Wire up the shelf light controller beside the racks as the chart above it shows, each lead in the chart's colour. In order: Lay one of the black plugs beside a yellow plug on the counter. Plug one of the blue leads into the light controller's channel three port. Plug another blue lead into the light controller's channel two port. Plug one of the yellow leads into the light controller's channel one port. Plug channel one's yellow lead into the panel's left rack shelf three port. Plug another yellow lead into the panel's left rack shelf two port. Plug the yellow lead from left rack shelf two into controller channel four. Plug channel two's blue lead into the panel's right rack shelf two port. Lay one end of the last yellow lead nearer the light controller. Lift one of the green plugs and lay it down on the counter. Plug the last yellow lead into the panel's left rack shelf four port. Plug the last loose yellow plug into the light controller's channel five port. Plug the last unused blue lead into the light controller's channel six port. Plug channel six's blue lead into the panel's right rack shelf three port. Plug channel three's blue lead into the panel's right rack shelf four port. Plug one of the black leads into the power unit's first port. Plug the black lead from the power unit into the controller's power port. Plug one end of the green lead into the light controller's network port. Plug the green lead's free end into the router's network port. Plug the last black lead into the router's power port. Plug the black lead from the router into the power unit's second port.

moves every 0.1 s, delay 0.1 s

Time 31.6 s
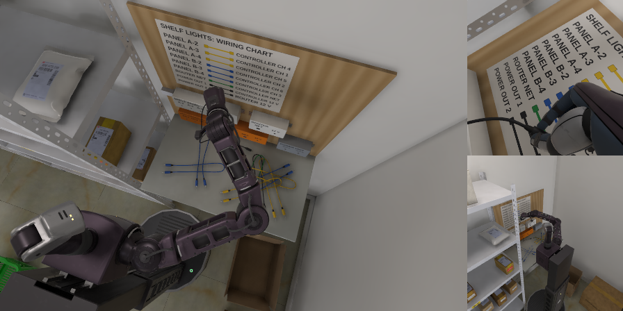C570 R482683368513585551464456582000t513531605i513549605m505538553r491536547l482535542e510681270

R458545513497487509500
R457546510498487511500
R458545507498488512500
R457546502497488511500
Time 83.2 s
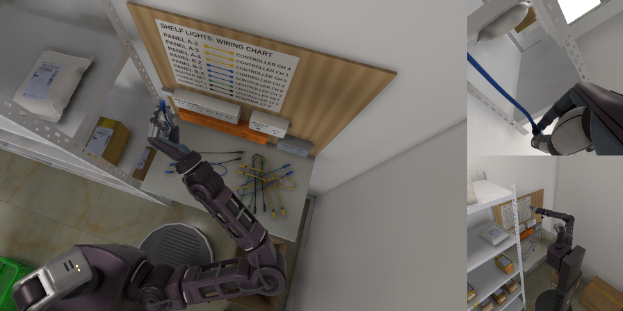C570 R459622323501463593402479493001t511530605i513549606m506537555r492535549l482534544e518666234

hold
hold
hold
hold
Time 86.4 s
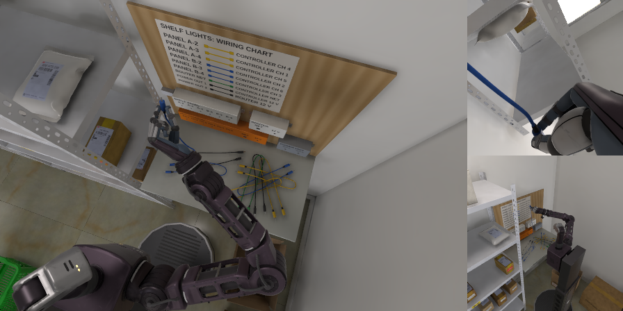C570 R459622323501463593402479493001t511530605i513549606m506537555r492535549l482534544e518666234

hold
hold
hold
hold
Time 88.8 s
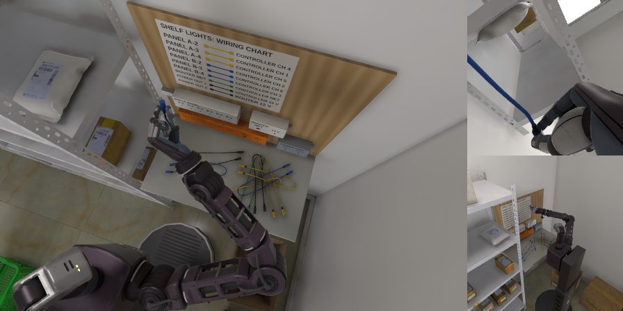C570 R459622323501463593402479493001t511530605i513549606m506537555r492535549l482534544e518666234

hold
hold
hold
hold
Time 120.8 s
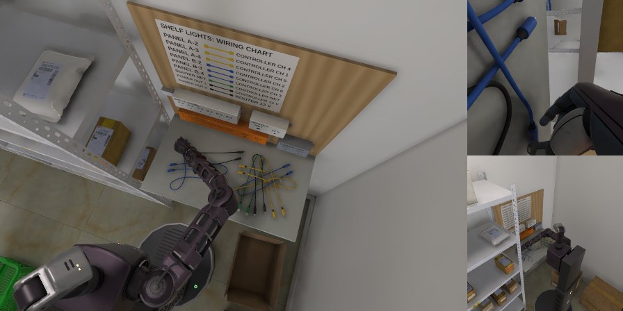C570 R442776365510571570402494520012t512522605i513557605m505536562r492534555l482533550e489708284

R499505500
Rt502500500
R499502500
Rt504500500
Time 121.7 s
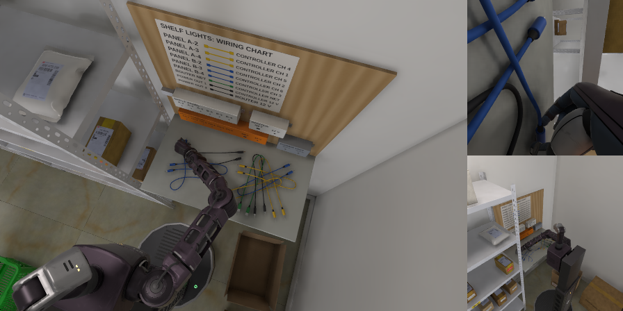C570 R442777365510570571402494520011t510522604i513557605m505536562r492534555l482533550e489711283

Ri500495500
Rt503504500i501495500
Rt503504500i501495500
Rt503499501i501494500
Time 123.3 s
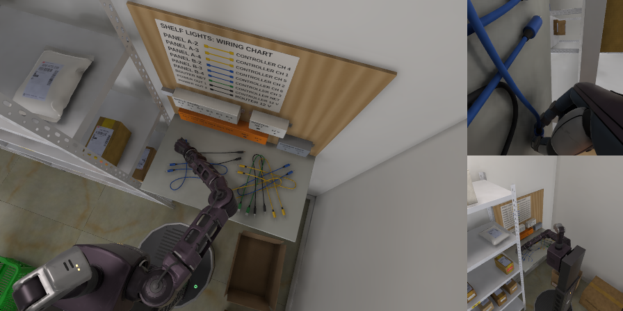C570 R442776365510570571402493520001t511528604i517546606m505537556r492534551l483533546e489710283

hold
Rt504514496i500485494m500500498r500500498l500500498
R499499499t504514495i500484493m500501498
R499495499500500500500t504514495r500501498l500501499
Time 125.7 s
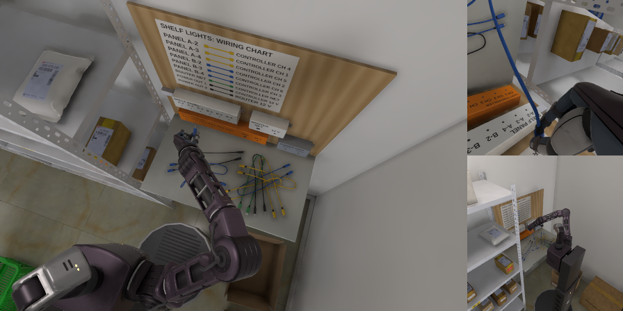C570 R466689338535544582410541516002t512527604i515547606m505538553r491536547l482535543e498638244

R522441478513505492500t501510497i501489496e526524469
R520440480515508491500t502512496i502487495e520521475
R518439481516508492500t502513496i502485495m500500499r500501499e512513479
R516437484516508493500t502514495i503484494l500500499e506506484
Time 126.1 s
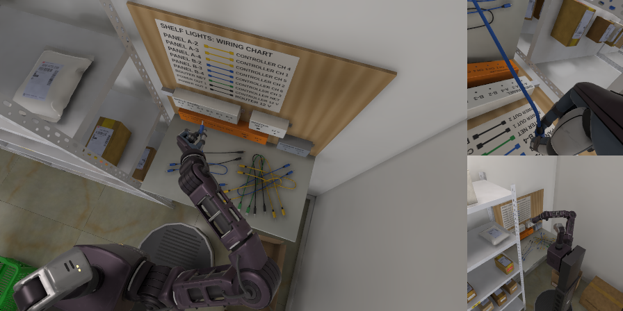C570 R475665329544525586417547529002t512528604i514546606m505538553r492536548l481535543e509648232

R512435486516508494500t502515495i503484493e500498488
R507435490516507496500e496493494
R502434494516506497500t503512496i496487494e494491500
R499442497513504499500t505512496
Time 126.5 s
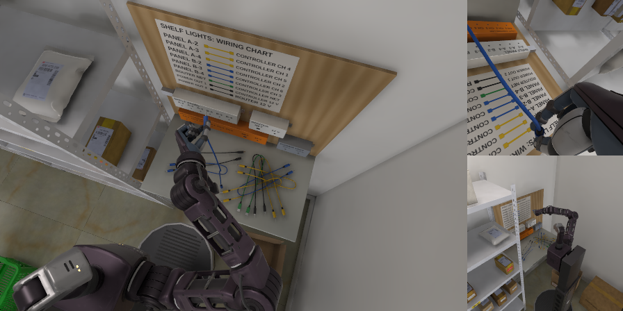C570 R480638323553504584423544547000t508531603i522543605m505538553r492537547l481535543e510648227

R499454498510503500500i496487494
R499473499506502500500i502484493
R499488499t505509497i502488495
R498498500501500499500t503506499i501492497
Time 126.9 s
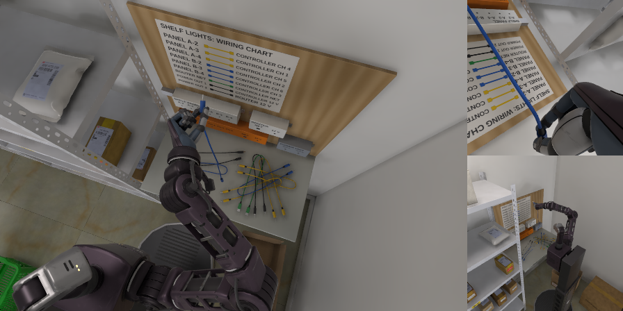C570 R481622323557494582426539554001t508528604i514546606m505538553r492537547l481535543e507644228

R498500500m500500501r500499501l501500501
Rt502507498
Rt501508498m500500502
hold
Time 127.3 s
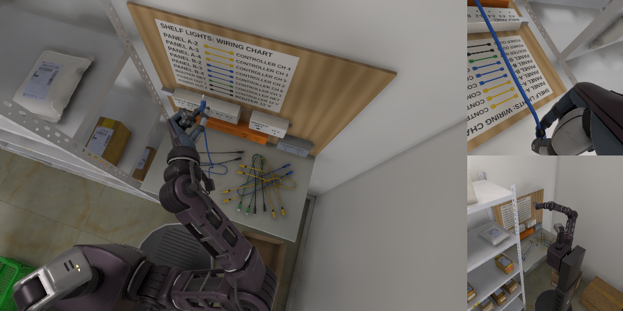C570 R481622322556493582426539554002t509527604i514545606m505538553r492536548l482535543e507644228

R498500501
hold
hold
hold
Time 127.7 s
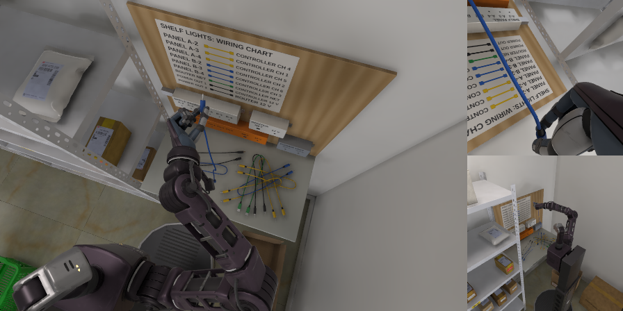C570 R480622323556493582426539554002t508527604i514545605m505538555r492536548l482535543e507644228

hold
hold
hold
hold
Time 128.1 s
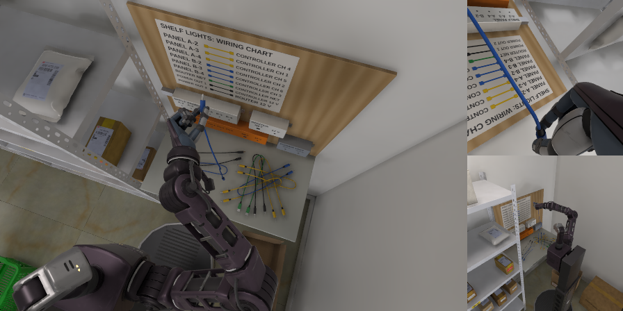C570 R480622323556493582426539554002t508527604i514545605m505538555r492536548l482535543e507644228

hold
hold
hold
hold
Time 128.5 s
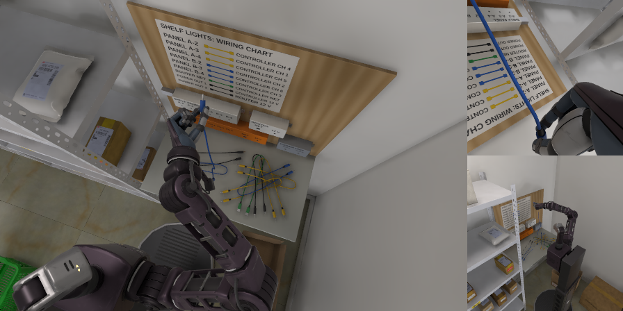C570 R480622323556493582426539554002t508527604i514545605m505538555r492536548l482535543e507644228

hold
hold
hold
hold
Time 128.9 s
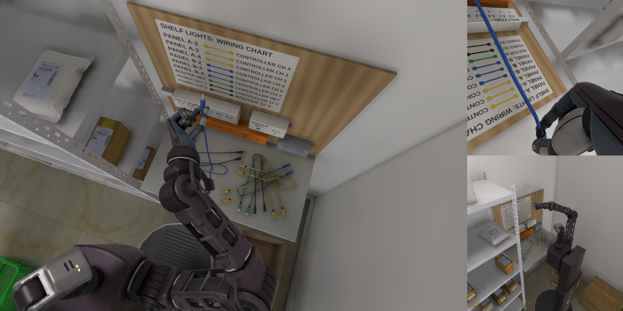C570 R480622323556493582426539554002t508527604i514545605m505538555r492536548l482535543e507644228

hold
hold
hold
hold
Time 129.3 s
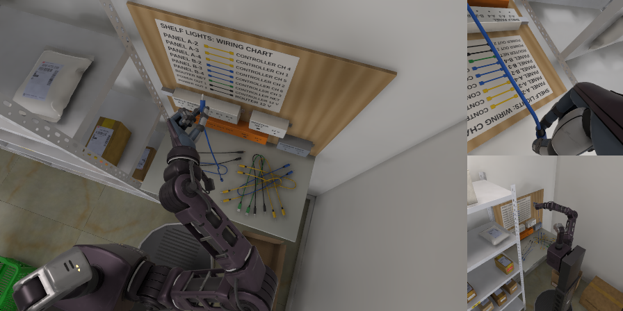C570 R480622323556493582426539554002t508527604i514545605m505538555r492536548l482535543e507644228

hold
hold
hold
hold
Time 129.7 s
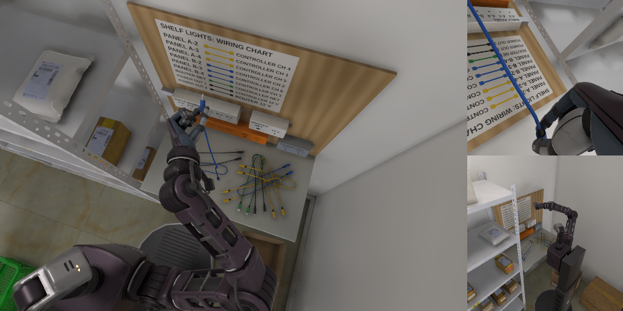C570 R480622323556493582426539554002t508527604i514545605m505538555r492536548l482535543e507644228

hold
hold
hold
hold
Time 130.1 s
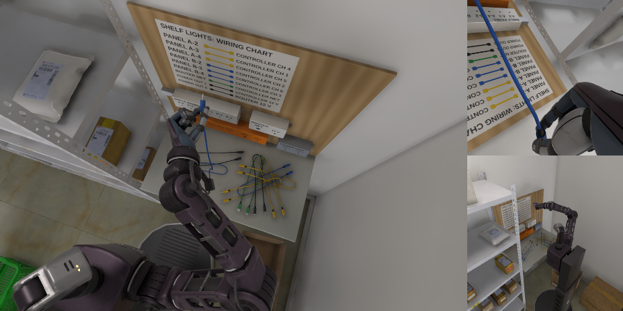C570 R480622323556493582426539554002t508527604i514545605m505538555r492536548l482535543e507644228

hold
hold
hold
hold
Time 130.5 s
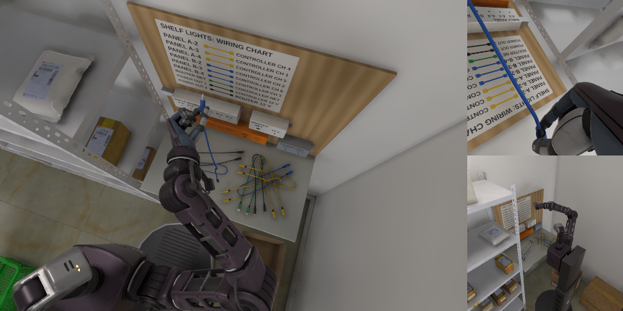C570 R480622323556493582426539554002t508527604i514545605m505538555r492536548l482535543e507644228

hold
hold
hold
hold
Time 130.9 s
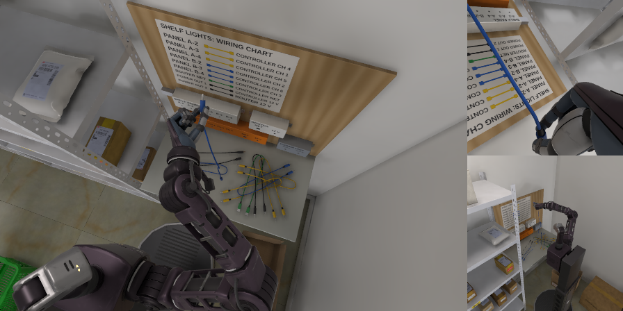C570 R480622323556493582426539554002t508527604i514545605m505538555r492536548l482535543e507644228

hold
hold
hold
hold
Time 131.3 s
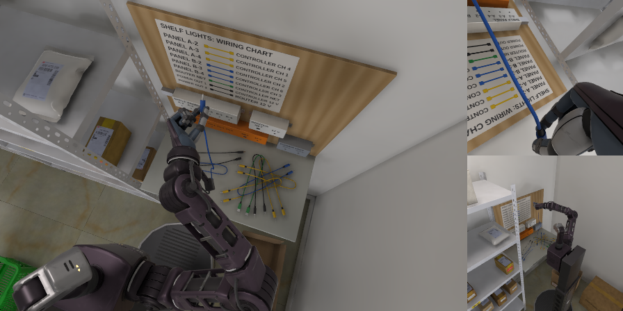C570 R480622323556493582426539554002t508527604i514545605m505538555r492536548l482535543e507644228

hold
hold
hold
hold
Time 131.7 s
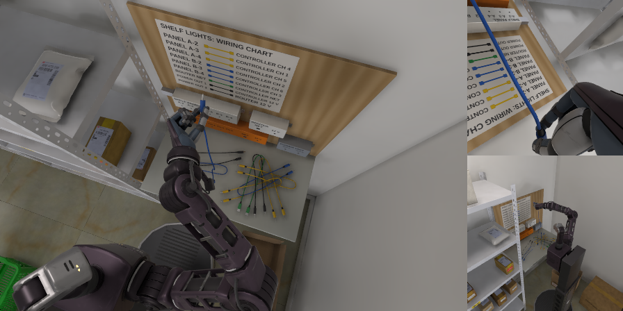C570 R480622323556493582426539554002t508527604i514545605m505538555r492536548l482535543e507644228

hold
hold
hold
hold
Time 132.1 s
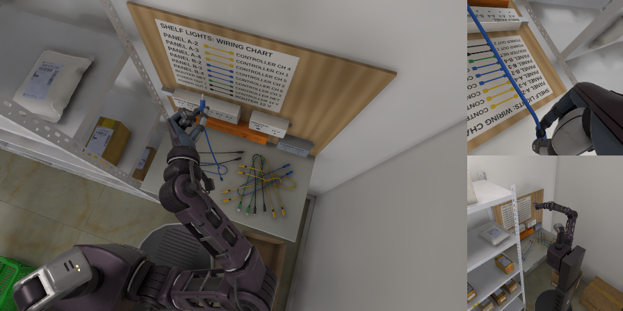C570 R480622323556493582426539554002t508527604i514545605m505538555r492536548l482535543e507644228

hold
hold
hold
hold
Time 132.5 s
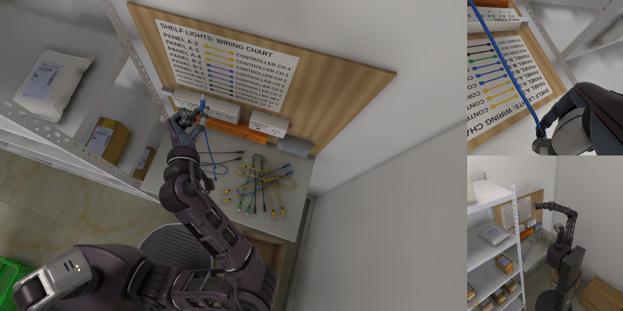C570 R480622323556493582426539554002t508527604i514545605m505538555r492536548l482535543e507644228

hold
hold
hold
hold
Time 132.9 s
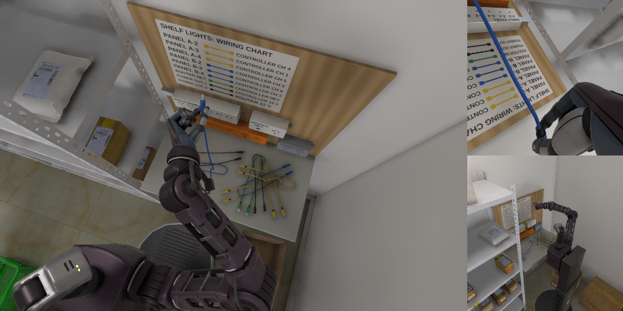C570 R480622323556493582426539554002t508527604i514545605m505538555r492536548l482535543e507644228

hold
hold
hold
hold
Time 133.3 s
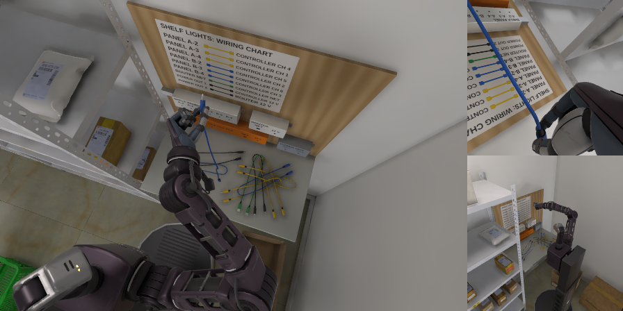C570 R480622323556493582426539554002t508527604i514545605m505538555r492536548l482535543e507644228

hold
hold
hold
hold
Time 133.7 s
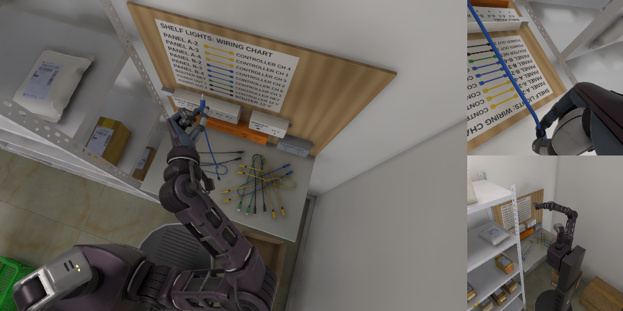C570 R480622323556493582426539554002t508527604i514545605m505538555r492536548l482535543e507644228

hold
hold
hold
hold
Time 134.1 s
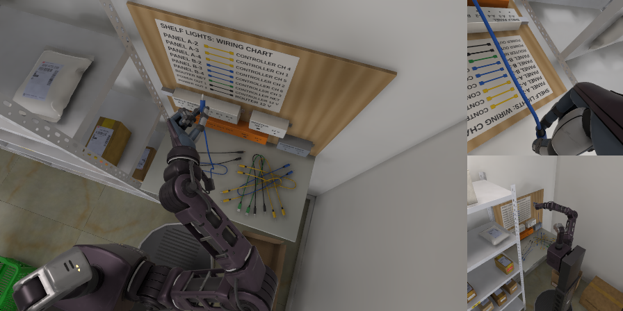C570 R480622323556493582426539554002t508527604i514545605m505538555r492536548l482535543e507644228

hold
hold
hold
hold
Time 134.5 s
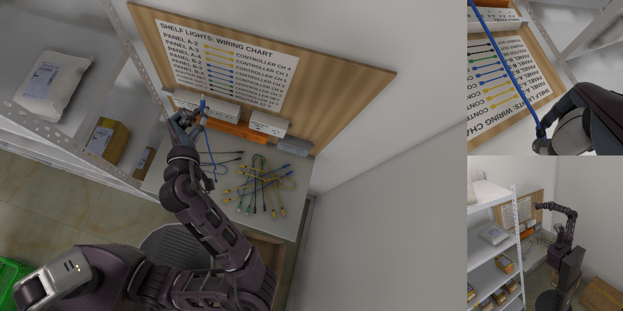C570 R480622323556493582426539554002t508527604i514545605m505538555r492536548l482535543e507644228

hold
hold
hold
hold
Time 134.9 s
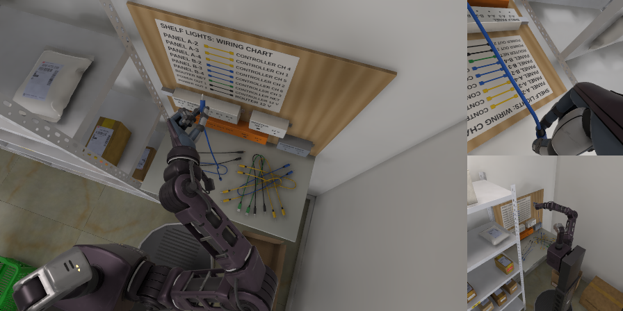C570 R480622323556493582426539554002t508527604i514545605m505538555r492536548l482535543e507644228

hold
hold
hold
hold
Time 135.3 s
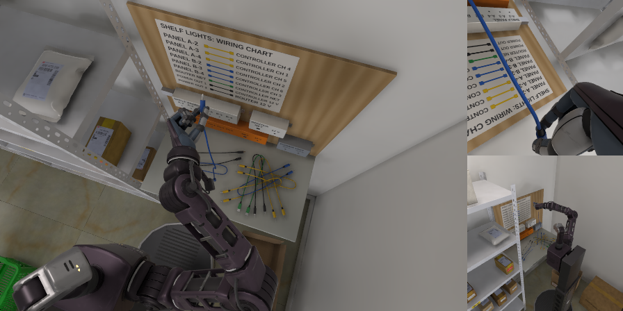C570 R480622323556493582426539554002t508527604i514545605m505538555r492536548l482535543e507644228

hold
hold
hold
hold
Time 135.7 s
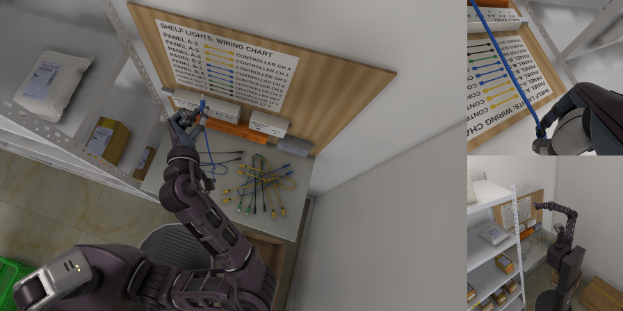C570 R480622323556493582426539554002t508527604i514545605m505538555r492536548l482535543e507644228

hold
hold
hold
hold
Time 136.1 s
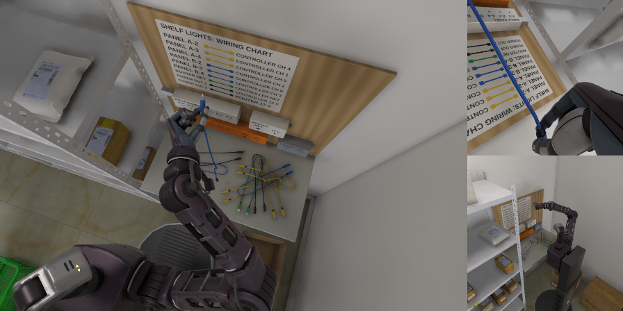C570 R480622323556493582426539554002t508527604i514545605m505538555r492536548l482535543e507644228

hold
hold
hold
hold
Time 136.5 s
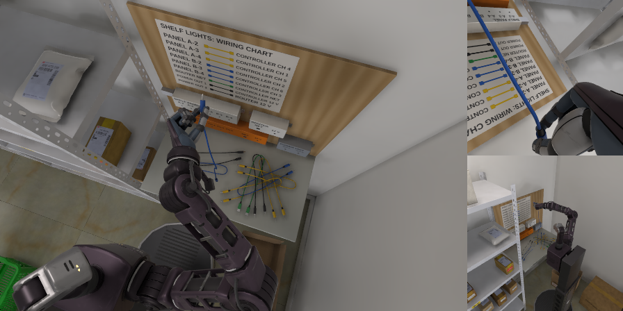C570 R480622323556493582426539554002t508527604i514545605m505538555r492536548l482535543e507644228

hold
hold
hold
hold
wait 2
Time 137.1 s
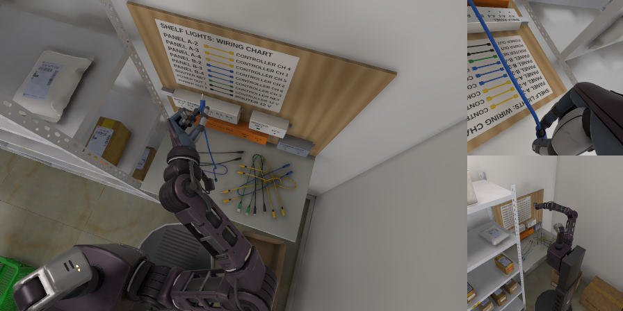C570 R480622323556493582426539554002t508527604i514545605m505538555r492536548l482535543e507644228

hold
hold
hold
hold
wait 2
